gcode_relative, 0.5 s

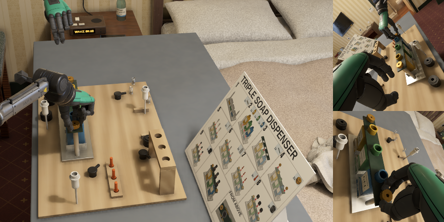R 499 -97 129, 0 1 -100, 58 82 0, 18, tips 15 30 124, 24 62 125, 6 63 125, -10 40 63, -21 40 56. L 476 278 204, 13 -28 -95, -15 94 -30, 28, tips 15 -25 124, 24 -68 125, 7 -68 125, -10 -40 66, -21 -39 60. Base. Camera 483 -1174 902, 20 80 -56, 98 -22 4

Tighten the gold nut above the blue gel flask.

T1 G91 G1 X0.6 Y0.7 Z-0.8 A-0.3 B-0.1 C-36.7 S2.3
T1 M100 (thumb) -1.1 -5.2 1.7
T1 M100 (index) -0.2 1.4 0.6
T1 M100 (middle) 0.2 1.7 1.6
T1 M100 (ring) 0.1 0.4 -4.8
T1 M100 (little) 0.1 0.5 -2.7
T2 G91 G1 X0.0 Y0.0 Z0.0 A0.0 B0.0 C0.0 S27.7
